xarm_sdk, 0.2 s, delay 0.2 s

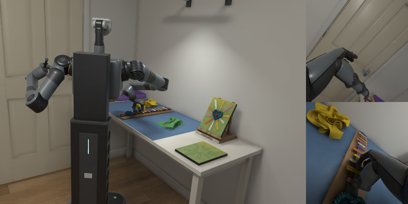R 546 -226 26, 0 -2 -100, 47 -88 2, 5, tips 17 31 107, 25 60 109, 6 44 75, -13 40 67. L 364 422 381, 91 -40 -12, -41 -90 -11, 96, tips 17 13 122, 29 -106 123, 6 -107 125, -18 -107 121. Camera -1472 -352 683, 96 0 -27, 3 -100 8
right.set_servo_cartesian([546.4, -226.3, 26.4, 179.0, 0.4, 28.2])
right.set_gripper_position(40)
right.move_thumb(17.3, 31.0, 107.5)
right.move_index(25.1, 59.9, 109.5)
right.move_middle(5.6, 44.2, 75.0)
right.move_ring(-13.1, 40.2, 66.9)
left.set_servo_cartesian([364.4, 422.1, 380.7, -137.6, -80.9, -66.5])
left.set_gripper_position(850)
left.move_thumb(16.8, 12.6, 122.0)
left.move_index(29.1, -105.9, 123.5)
left.move_middle(5.6, -106.9, 124.6)
left.move_ring(-18.0, -107.0, 121.0)

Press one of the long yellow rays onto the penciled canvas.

right.set_servo_cartesian([546.0, -226.5, 24.7, 179.0, 0.5, 28.2])
right.set_gripper_position(0)
right.move_thumb(17.3, 36.0, 107.4)
right.move_index(25.1, 59.4, 108.4)
right.move_middle(5.6, 44.3, 75.0)
right.move_ring(-13.1, 40.2, 67.1)
left.set_servo_cartesian([364.9, 421.7, 380.8, -137.7, -80.9, -66.3])
